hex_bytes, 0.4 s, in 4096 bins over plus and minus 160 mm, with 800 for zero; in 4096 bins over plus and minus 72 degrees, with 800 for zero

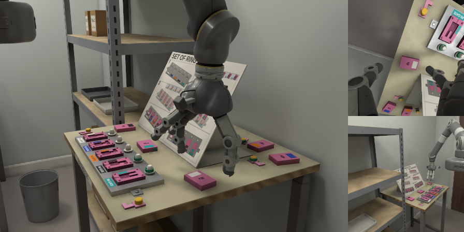R 64 291 677, -5 100 4, -72 -6 69, 113, tips 0 -73 176, 30 125 157, 0 63 178, -30 125 157. Base. Camera 376, 0 28 96, 100 0 0

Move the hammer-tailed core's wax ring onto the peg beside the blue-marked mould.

4E03A578C8037ED85D74A80087A7FF8008008008007447CB800800800800800800
